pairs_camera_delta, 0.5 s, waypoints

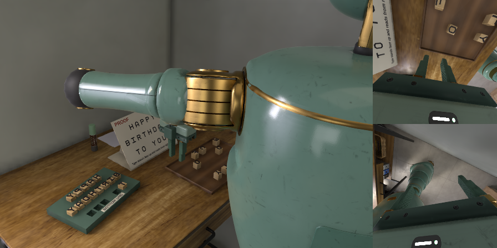R 608 -34 819, -3 89 46, 100 6 -6, 110. L -29 98 1041, -3 89 46, 77 31 -56, 31. Base. Camera 643, 3 -89 -46

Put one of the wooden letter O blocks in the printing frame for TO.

R: position x=+0 y=+0 z=+0 rotation rx=+0.0 ry=+0.0 rz=+0.1 | L: position x=+66 y=+1 z=+43 rotation rx=+0.0 ry=+4.2 rz=+2.0
